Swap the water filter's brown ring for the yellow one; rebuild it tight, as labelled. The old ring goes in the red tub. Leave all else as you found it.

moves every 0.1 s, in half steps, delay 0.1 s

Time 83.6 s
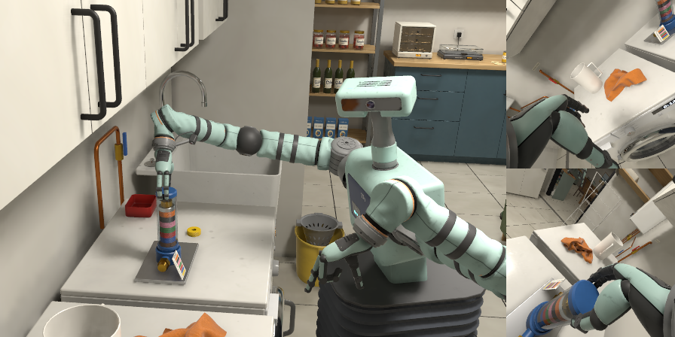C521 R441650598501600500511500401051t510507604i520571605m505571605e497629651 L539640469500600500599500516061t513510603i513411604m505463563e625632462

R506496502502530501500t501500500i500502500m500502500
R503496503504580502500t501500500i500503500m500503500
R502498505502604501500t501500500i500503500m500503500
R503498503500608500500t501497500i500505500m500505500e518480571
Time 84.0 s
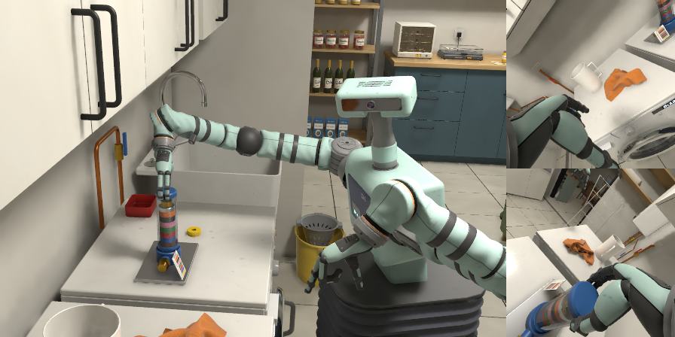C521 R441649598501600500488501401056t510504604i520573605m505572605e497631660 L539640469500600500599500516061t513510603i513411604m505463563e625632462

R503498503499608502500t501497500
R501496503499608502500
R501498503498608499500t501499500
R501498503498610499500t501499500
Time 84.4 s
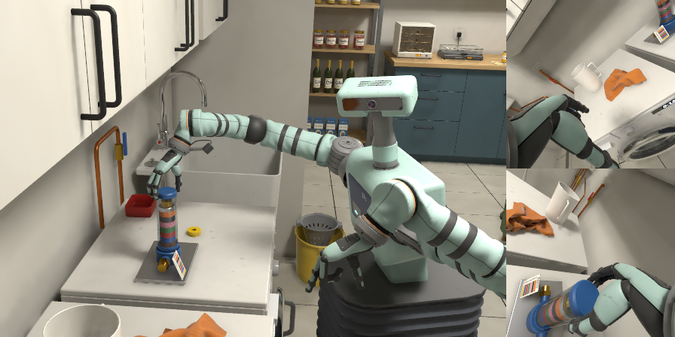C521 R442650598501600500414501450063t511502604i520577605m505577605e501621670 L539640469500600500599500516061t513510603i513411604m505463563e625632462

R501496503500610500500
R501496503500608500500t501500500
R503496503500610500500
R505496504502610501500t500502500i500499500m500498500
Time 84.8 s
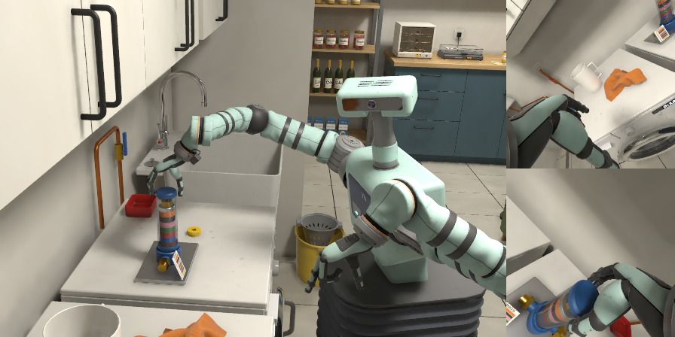C521 R441650598501600499405501530063t512501604i520577605m505577605e502610655 L539640469500600500599500516061t513510603i513411604m505463563e625632462

R503496503502610501500t500506500i500496500m500495500
R504496502503606499500
R506494500500570500500t500501500i500496500m500495500
R504494502500522500500i500496500m500495500
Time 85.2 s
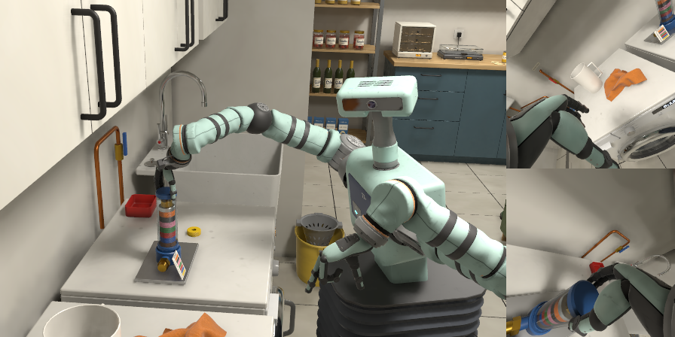C521 R442650598500600500454500589056t512505604i520574605m505573605e504607632 L539640469500600500599500516061t513510603i513411604m505463563e625632462

R502498505500466500500i500496500m500498500
R503498503500418500500i500495500m500501500
R503496503500396500500t501506500i500498500m500498499
R502496501500392500500t501514500i499496500m500494499
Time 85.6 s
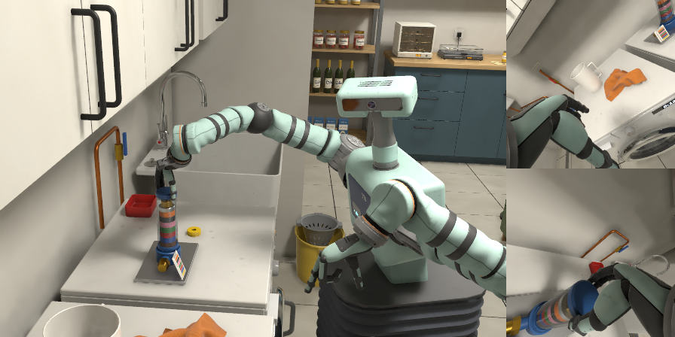C521 R441650599500600500426500567055t512504604i520571605m505572605e502608648 L539639470500600500599500516061t513510603i513411604m505463563e625632462

R501494498498392499500t501519499i499492500m500491499
R501494498498392499500i499490500m500491499
R503496499500394500500t501518498i500489499m500490498
R503496499500394500500
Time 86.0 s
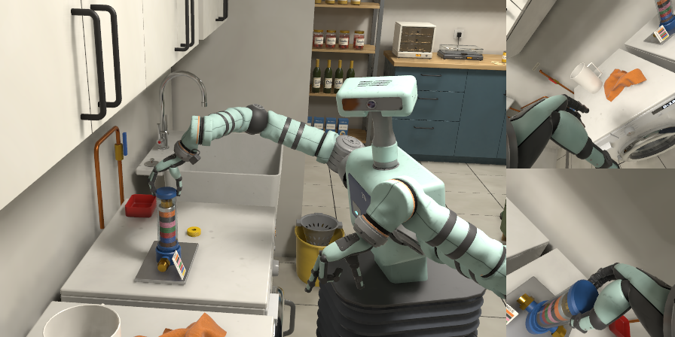C521 R441650598501600500400501501051t512507605i519571606m505570605e501615663 L539639470500600500599500516061t513510603i513411604m505463563e625632462

R504496500498392499500t502518498
R504496500500392500500
R504496500500392500500
R507494499500392500500
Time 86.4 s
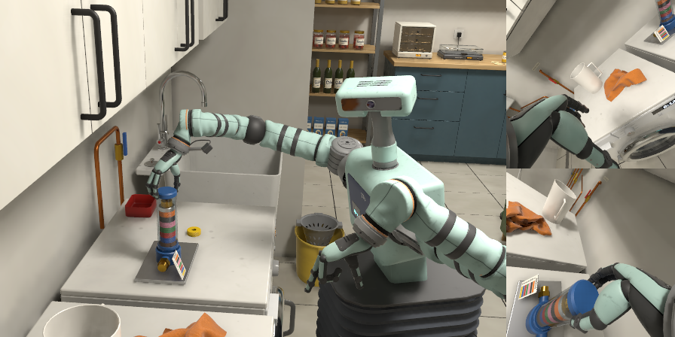C521 R441650598501600501438501421051t512507605i520571605m505570605e500628669 L539639470500600500599500516061t513510603i513411604m505463563e625632462

R507496499500392500500
R508496501500396500500
R509496499499428502500
R508496501501470503500
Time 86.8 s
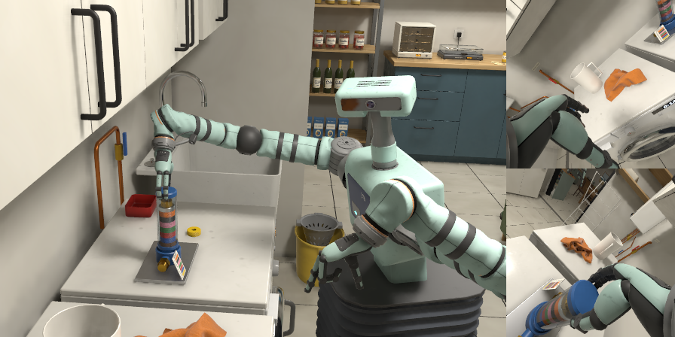C521 R441649598501600500504500400051t511507604i520571605m505570605e497629655 L539640469500600500599500516061t513510603i513411604m505463563e625632462

hold
R507496503502500501500
R505496504500500500500t505520498i499492499
hold
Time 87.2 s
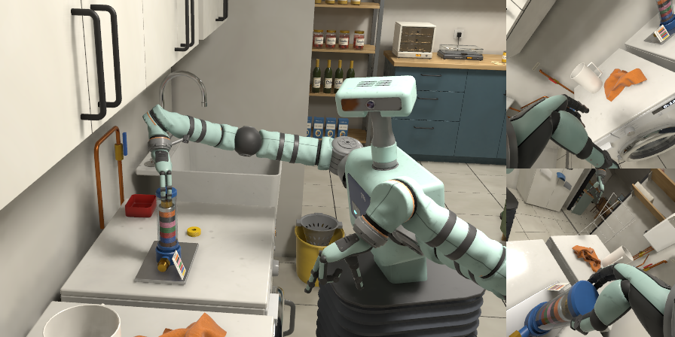C521 R441649598500600499517499401051t510506604i520570605m504569605e497628651 L539640469500600500599500516061t513510603i513411604m505463563e625632462

hold
hold
Rt504518499m500492499
R507496503502500501500t502509500i500496500m500496500
R507496503502506501500t500499500i500501500m500500499
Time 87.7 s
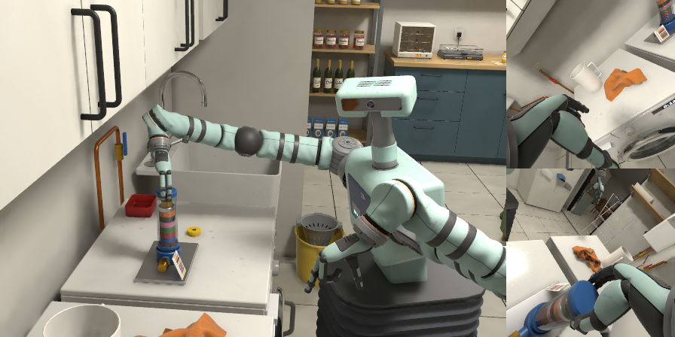C521 R441649598501600499517499402051t511506604i519570605m504569605e497628650 L539640469500600500599500516061t513510603i513411604m505463563e625632462

R505496504502544501500m500501500
R503496503503586499500t501499500i500502500m500502500
R504496506502606501500t501499500i500503500m500502500
R502498505502610501500t501498500i500504500m500503500
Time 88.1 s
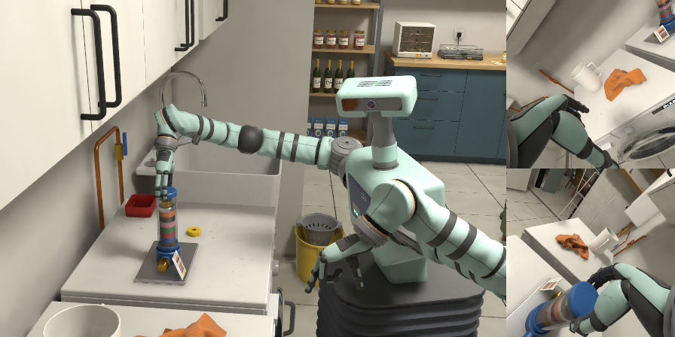C521 R442649598501600500475501403056t510504604i520572605m504572605e498630661 L539640469500600500599500516061t513510603i513411604m505463563e625632462

R501500503500610500500t501497500i500505500m500506500
R501498503499610502500t502498500m501506500
R501498503499610502500m501503500
R501496503499608502500
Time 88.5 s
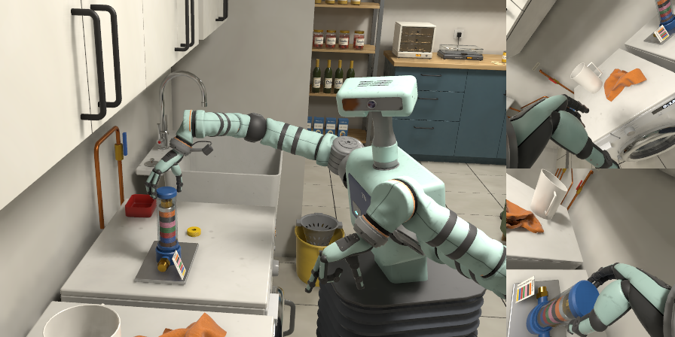C521 R442649598501600500411501454064t512501604i520577605m505578605e501623671 L539640469500600500599500516061t513510603i513411604m505463563e625632462

R503496503500608500500
R502496505500610500500
R503496503502610501500
R503496503502610501500t500504500i500497500m500497500
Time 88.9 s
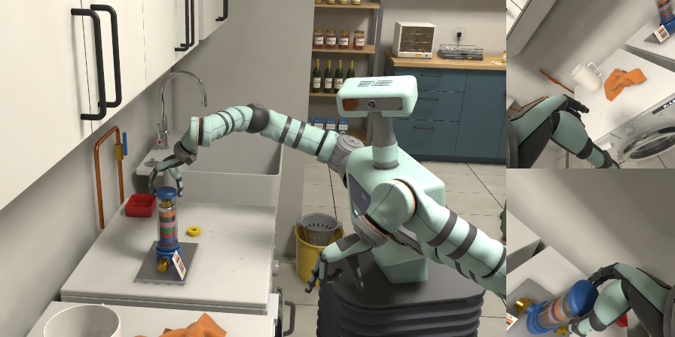C521 R441650598501600499406501534064t512501604i520577605m505578605e501612659 L539640469500600500599500516061t513510603i513411604m505463563e625632462

R505498504502610501500t500506500i500495500m500495500
R505496504502602501500t500506500i500495500m500495500
R504494502502560501500t500501500i500495500m500495500
R504496502500510500500i501495500m500495500
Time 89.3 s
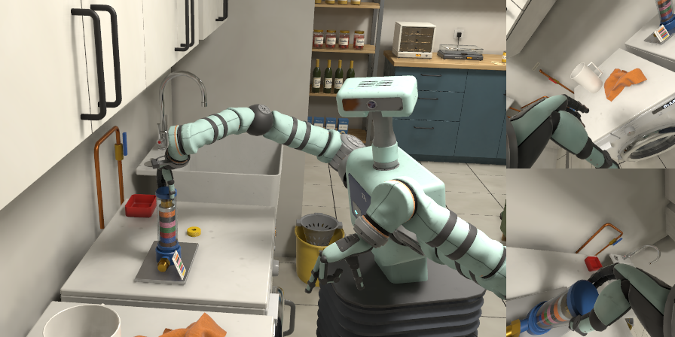C521 R442649598500600500455500590055t512505604i519573605m505573605e504607635 L539640469500600500599500516061t513510603i513411604m505463563e625632462

R502498505500454500500i501500500m500495500
R502496505500412500500t501506500i500498500m500499500
R501496503500396500500t501515500i499494500m500496499
R502496501498392499500t501522498i499490499m500493498
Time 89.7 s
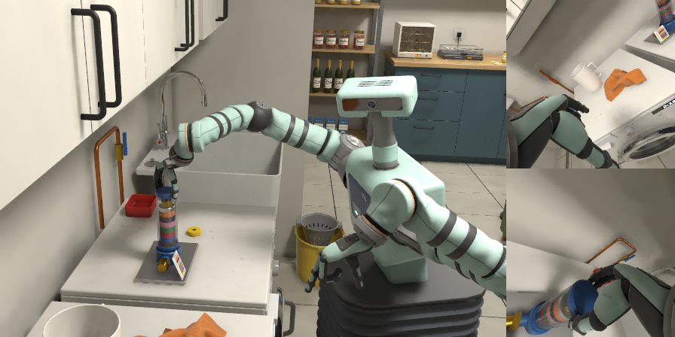C521 R442649599500600500423500564053t513505604i520572605m505571605e503607643 L539639470500600500599500516061t513510603i513411604m505463563e625632462

R501494498498392499500t500522497i499489499m500491498
R500496500500392500500t500521497i499487499m500489498
R502496501500392500500
R503494499500394500500t502521497
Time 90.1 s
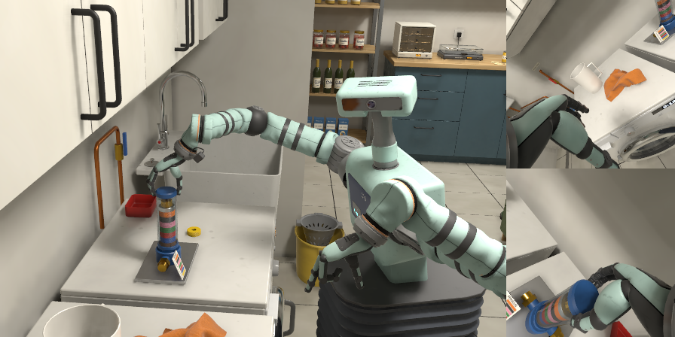C521 R441649598501600501403501477051t511508604i520571605m505570605e501619667 L539639470500600500599500516061t513510603i513411604m505463563e625632462

R503494499498394499500
R504496500498392499500
R504496500500392500500
R504494500499392502500
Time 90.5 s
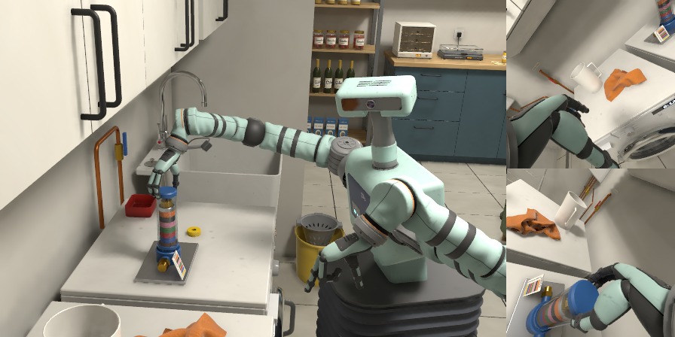C521 R441649598501600500450501414051t511508604i520571605m505570605e499629668 L539639470500600500599500516061t513510603i513411604m505463563e625632462

R506496500499392502500
R506496500500400500500t502516499i500491500m500492499
R506496500502434501500t501506500i500497500m500497500
R508496501501480503500t500499500i500501500m500501500
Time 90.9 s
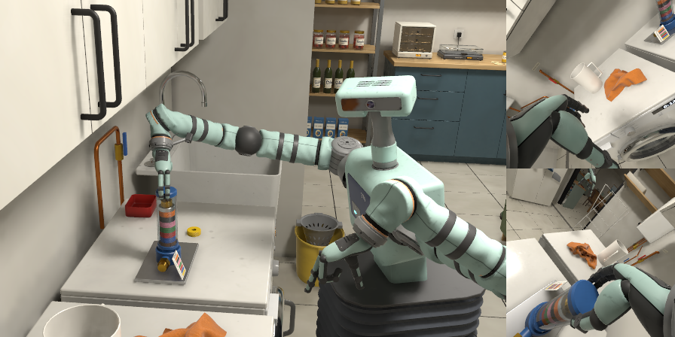C521 R441649598501600499516499401052t511506605i520571605m504570605e497628651 L539640469500600500599500516061t513510603i513411604m505463563e625632462

R506496502502540501500i500502500m500502500
R502496505502588501500t501500500i500503500m500503500
R504496506502606501500t501500500i500503500m500503500
R503498503502610501500t501496500i500505500m500506500e520474567
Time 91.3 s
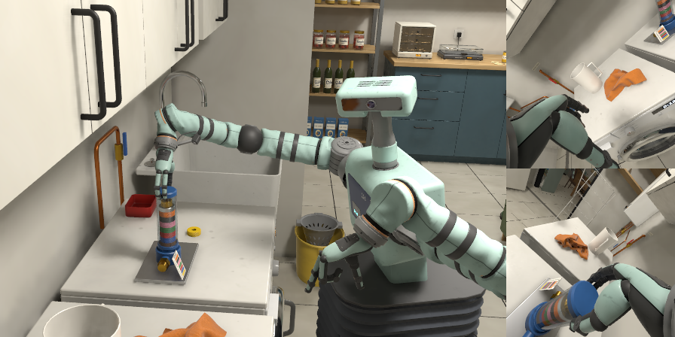C521 R442649598501600500465501406056t511504604i520574605m504573605e499630666 L539639470500600500599500516061t513510603i513411604m505463563e625632462

R501498503500610500500t501496500
R501498503499608502500t501497500m501503500
R501498503499608502500
R501496503499608502500t501500500
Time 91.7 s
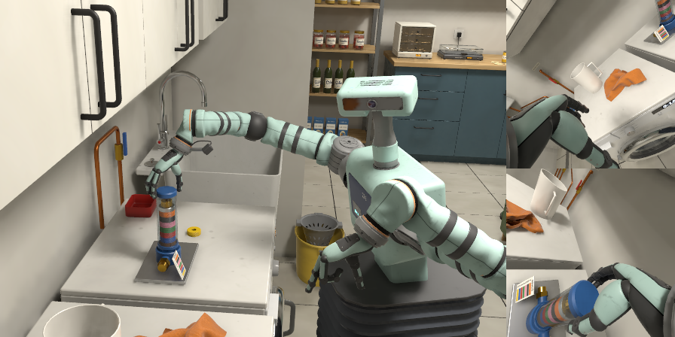C521 R441649598501600500407501463064t512501604i520577605m505578605e502619669 L539640469500600500599500516061t513510603i513411604m505463563e625632462

R503496503500608500500
R503496503500610500500
R503496503500610500500
R503496503502610501500t500503500i500498500m500497500
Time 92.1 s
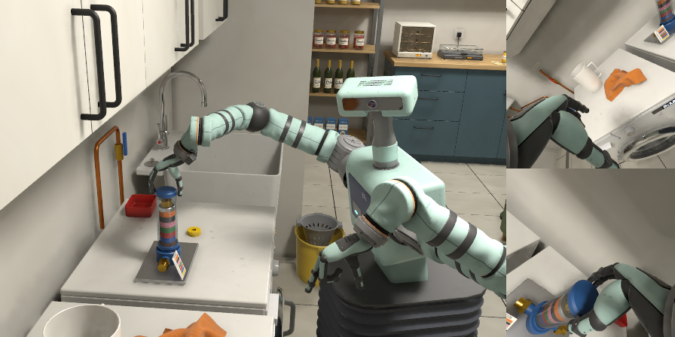C521 R441649598501600499410501544064t512501604i520577605m505577605e502609653 L539640469500600500599500516061t513510603i513411604m505463563e625632462

R505498504503610499500t500506500i500495500m500495500
R506498502502602501500m500495500
R504494500502560501500t500501500i500495500m500495500
R504494502500510500500i500495500m500495500
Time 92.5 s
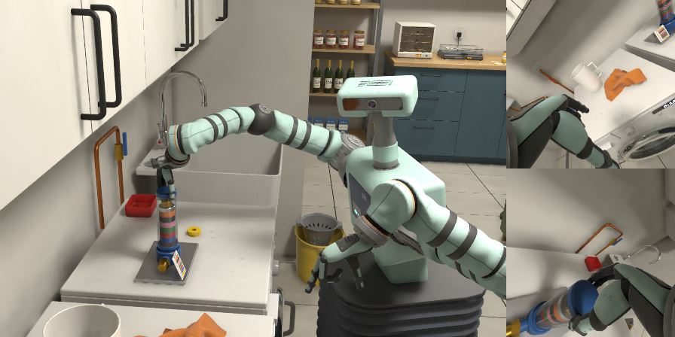C521 R442649598500600500455500589056t512505604i520573605m505573605e504606634 L539640469500600500599500516061t513510603i513411604m505463563e625632462

R502498505500454500500t501499500i500495500m500495500
R502498505500412500500t501508500i500497500m500497499
R504496502498396499500t501517499i500495500m500495499
R503496499498394499500t500524497i499491499m500492498
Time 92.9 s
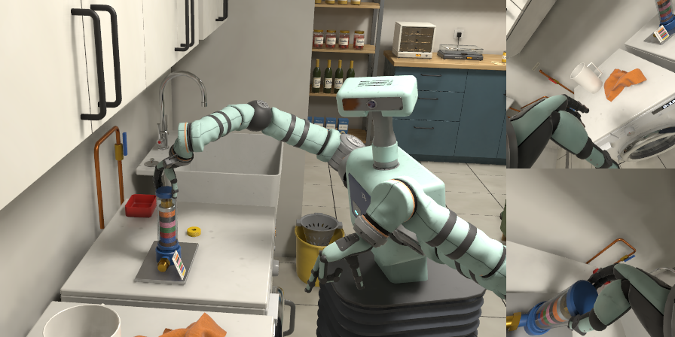C521 R442649599500600500423500564053t513505604i520571605m505570605e503606643 L539639470500600500599500516061t513510603i513411604m505463563e625632462

R501496498498392499500i499490499m500491498
R502494501498392499500t500521497i499487499m500488498
R502494501499392502500t502521497
R503496499499392502500
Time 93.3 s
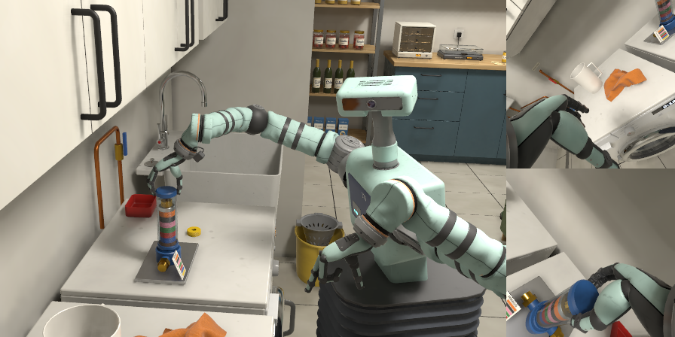C521 R441649598500600500403500477051t511507604i520571605m505570605e502618668 L539640470500600500599500516061t513510603i513411604m505463563e625632462

R504494500500394500500
R504494500500394500500
R504496500500392500500
R506496500500392500500
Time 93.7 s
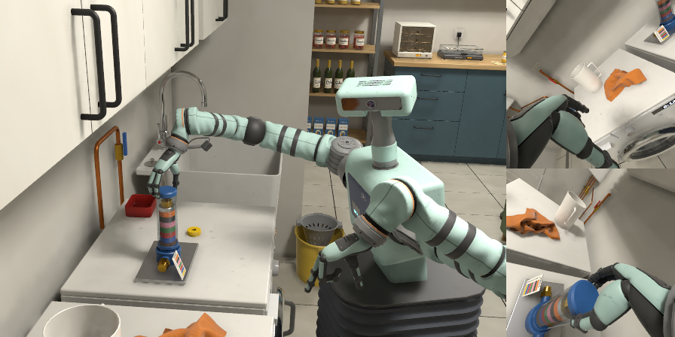C521 R441649598500600500441500419051t512507604i520571605m505570605e501626671 L539640470500600500599500516061t513510603i513411604m505463563e625632462

R506496500500392500500
R506496500500400500500
R506496500502436501500
hold
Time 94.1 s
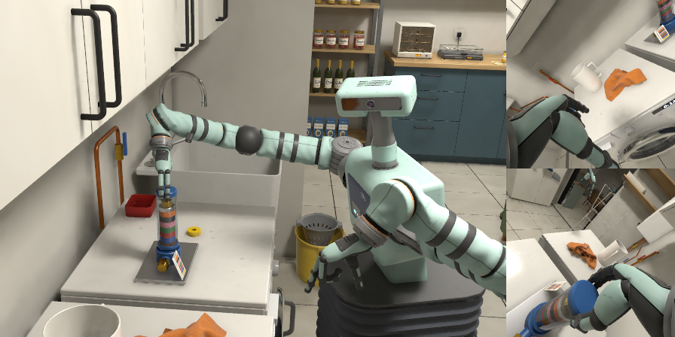C521 R441649598501600499512499401051t511507604i520570605m505570605e497628655 L539640469500600500599500516061t513510603i513411604m505463563e625632462

R507496503
R507496505502500501500
R505496504500500500500
hold
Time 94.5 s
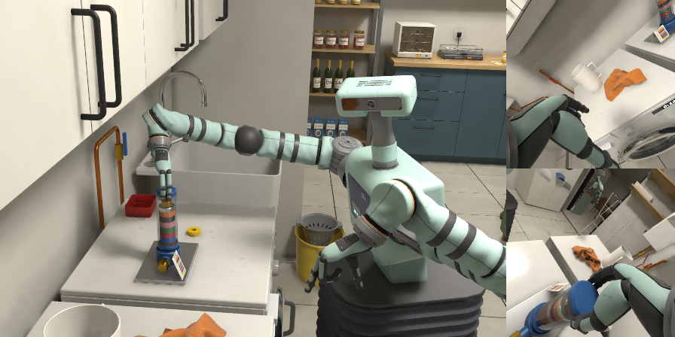C521 R441649598501600499517499401051t511507604i520570605m505569605e497627650 L539640469500600500599500516061t513510603i513411604m505463563e625632462

Rt504523497i499489499m500490498
hold
Rt504520498i499491499m500491498
R506496502502498501500t501508500i500496500m500496500
R506496502504500502500t500499500i500501500m500501500
R505496504504536502500
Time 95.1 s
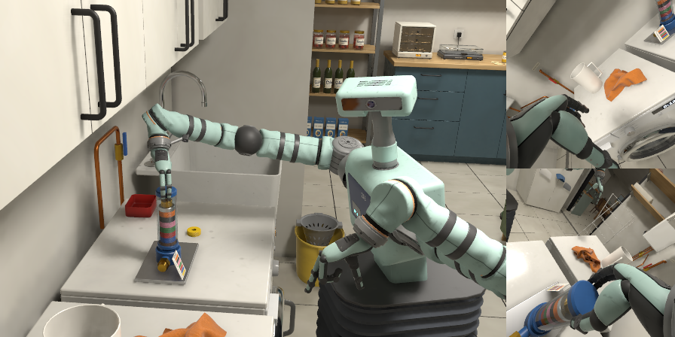C521 R441649598501600499517499402051t511506604i520570605m505569606e497627649 L539640469500600500599500516061t513510603i513411604m505463563e625632462

R505496504502580501500t500499500i500502500m500502500
R504496506500604500500t501499500i500503500m500503500
R502498505499610502500t501497500i500505500m500505500
R501498503499610502500t501497500i500505500m500506500
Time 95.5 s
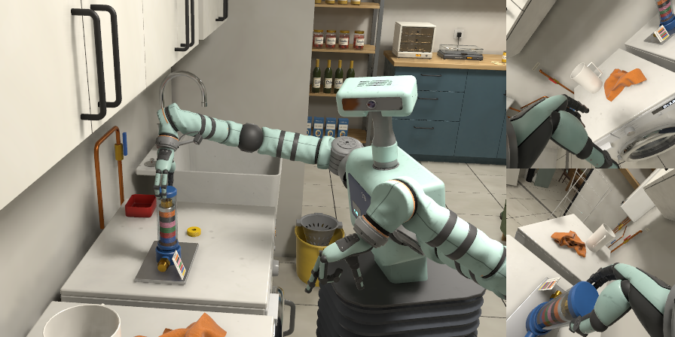C521 R442649598501600501459501409057t511503604i520573606m505573606e500628668 L539639470500600500599500516061t513510603i513411604m505463563e625632462

R501498503500608500500t501498500m501505499
R501498503500608500500m501502500
R501498503499608502500t501500500
R503496503499608502500m500499500
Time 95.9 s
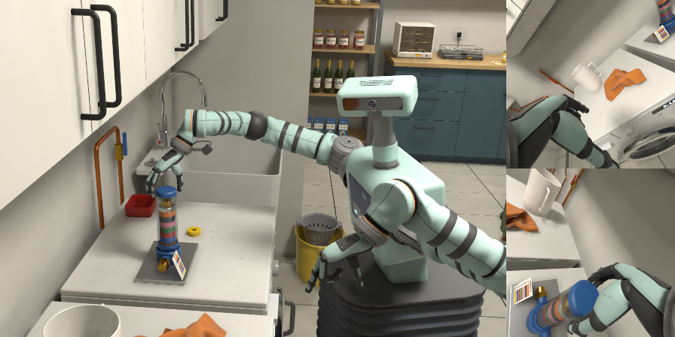C521 R441649598501600500405501469064t512501604i520577606m506578605e502617667 L539640469500600500599500516061t513510603i513411604m505463563e625632462

R503496503500610500500
R503496503500610500500
R503496503502610501500t501503500i500499500m500498500
R503496503503610499500t501507500i500496500m500495500
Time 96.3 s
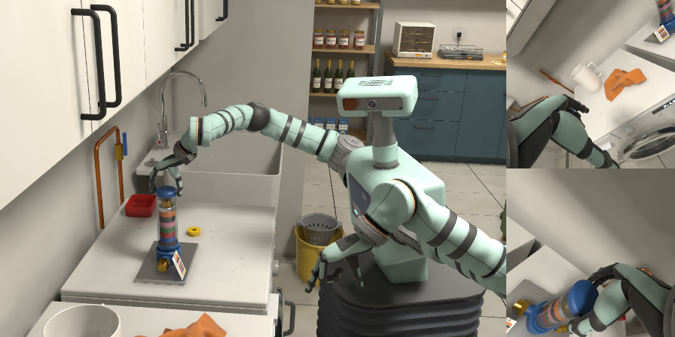C521 R441649598500600499408501540063t512501604i520577606m505577605e502609655 L539640469500600500599500516061t513510603i513411604m505463563e625632462

R505496504503606499500m500495500
R506496502502570501500t500501500i500496500m500495500
Ri500496500m500495500
R502496505500500500500i500496500m500495500
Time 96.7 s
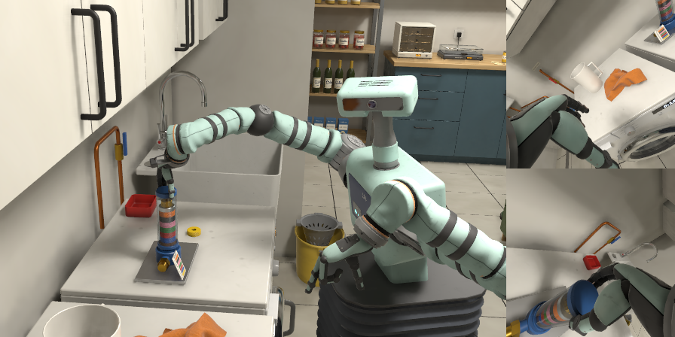C521 R442649598500600500458500591055t512505604i520573606m505572605e504607631 L539640469500600500599500516061t513510603i513411604m505463563e625632462

R503496503500494500500i500496500m500501500
R504498502500494500500i500496500m500502500
R504498502500492500500t500504501i500499500m500498500
R504498502500460500500t500512500i500496500m500493499
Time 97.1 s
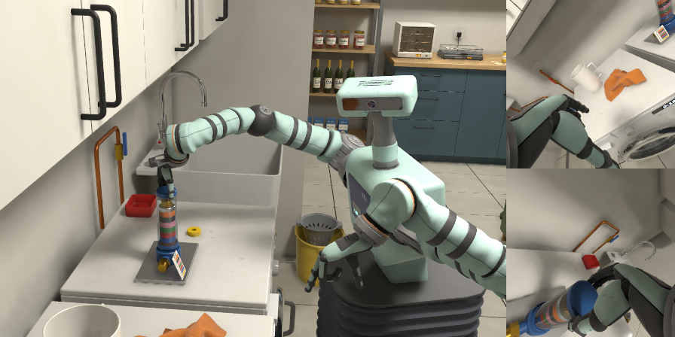C521 R442649599500600500455500589055t513503604i520570606m505571605e504606633 L539640470500600500599500516061t513510603i513411604m505463563e625632462

R502498501498420499500t501519499i500491499m500490498
R501496503498400499500t501522498i499488499m500489498
R501496503498394499500t501520498m500488498
R502496501500394500500t501521498i499488499
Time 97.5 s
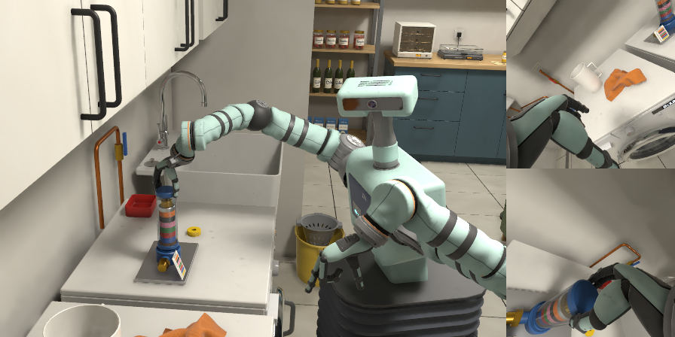C521 R442649599501600500412500548051t513507605i520571605m505570605e502609654 L539639470500600500599500516061t513510603i513411604m505463563e625632462

R503496499499394502500
R503496499498394499500
R504496500500394500500
R501496503500394500500
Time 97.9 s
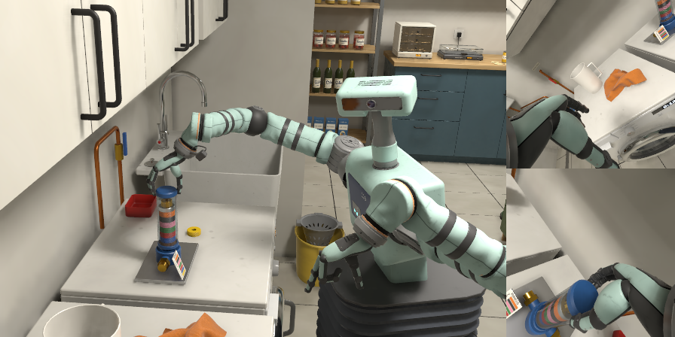C521 R441649598500600500402500479051t512507605i520570605m505569605e501618667 L539640470500600500599500516061t513510603i513411604m505463563e625632462

R501498503501394498500
R501500503499396497500
R501500503498394499500
R502498501500394500500
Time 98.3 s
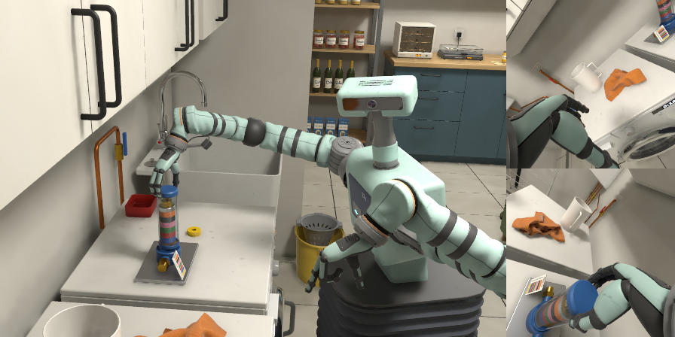C521 R442649598501600500456501410051t512507605i520570605m506569605e499629666 L539640470500600500599500516061t513510603i513411604m505463563e625632462

R504496500500396500500
R506492500500430500500
R506488500501472503500
R506488502
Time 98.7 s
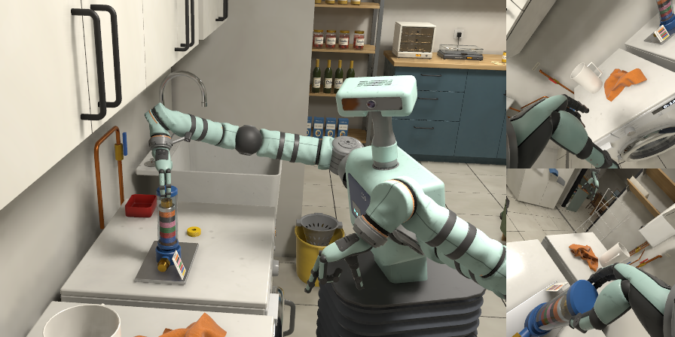C521 R441648598501600499514499401050t512506605i520570605m506569605e497627651 L539640469500600500599500516061t513510603i513411604m505463563e625632462

hold
R502496505
hold
hold
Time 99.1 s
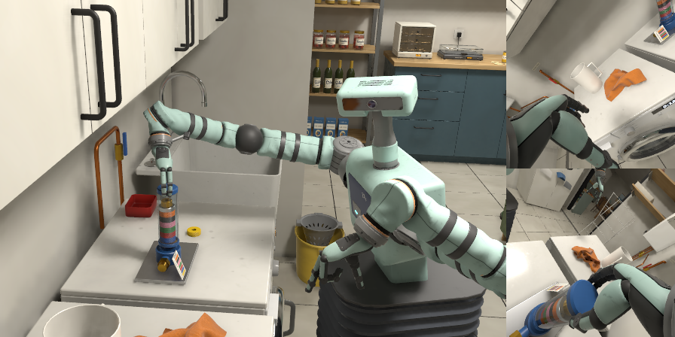C521 R442647598500600500517500401051t512506605i520570605m506569605e497626650 L539639470500600500599500516061t513510603i513411604m505463563e625632462

R504490502500508500500
R503482503500520500500
R501468507498538499500
R501456507496554500500
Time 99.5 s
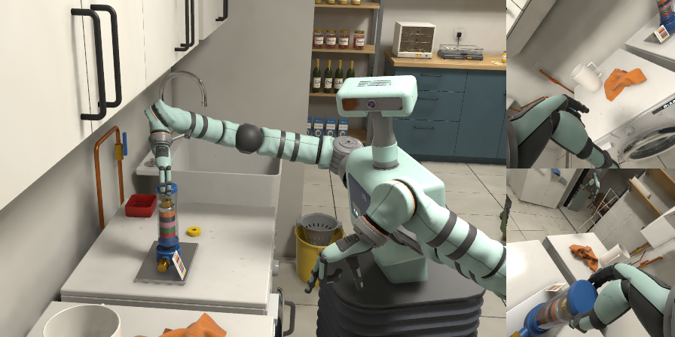C521 R441646598500600500510500400050t512506605i520570605m506569605e497626652 L539640469500600500599500516061t513510603i513411604m505463563e625632462

R505448509495566502500
R506444511495570502500e516468559
R511440515490566504500
R518436519484558506500
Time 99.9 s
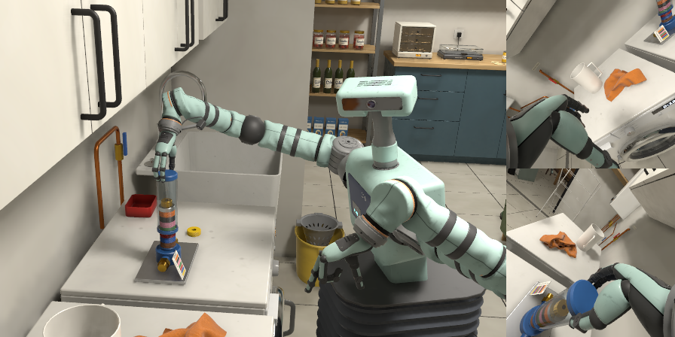C521 R442635599499600498463498407051t512506605i520570605m506569605e500622665 L539640470500600500599500516061t513510603i513411604m505463563e625632462

R526434526483540510500
R529432534481522514500
R526430531481510514500
R524430525485504509500
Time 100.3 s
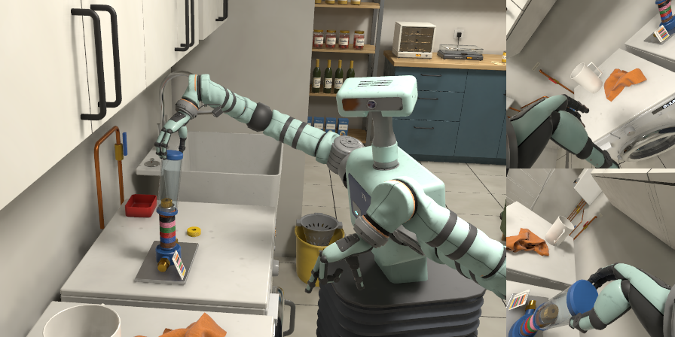C521 R447620604487598486436481426051t512506605i520570605m506569605e507615680 L539640469500600500599500516061t513510603i513411604m505463563e625632462

R535442515493504506500
R550458506499510502500
R569474501501518498500
R587490500502522494500
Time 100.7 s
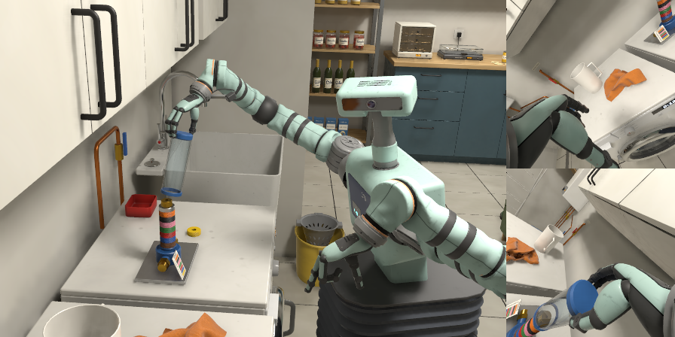C521 R453610607483597482433475430051t512506605i520570605m506569605e511611684 L539640470500600500599500516061t513510603i513411604m505463563e625632462

R586512497505520493500
R572532493505518493500
R552556489506514490500
R537576485507510488500
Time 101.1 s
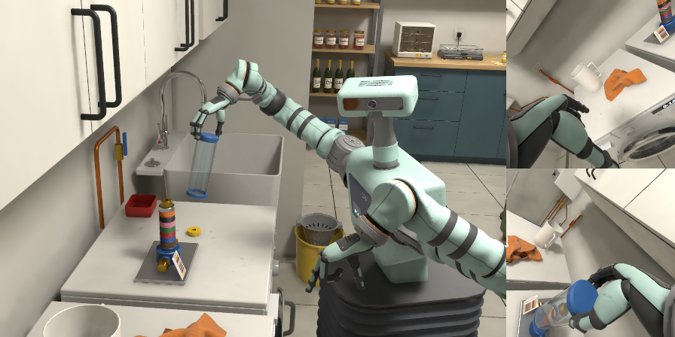C521 R472614605484598488421480442051t512506605i520570605m506569605e517606689 L539639470500600500599500516061t513510603i513411604m505463563e625632462

R529586482507508488500
R529588482507508488500
R529586484507506488500
R529582484507506488500
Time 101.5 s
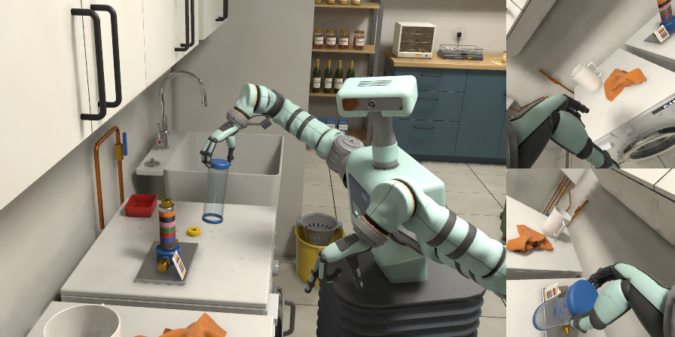C521 R478634601492600494416491446050t512506605i520570605m506569605e514610688 L539640469500600500599500516061t513510603i513411604m505463563e625632462

R526580485506506490500
R522578490506506492500
R516570494502504494500
R510560498502502496500
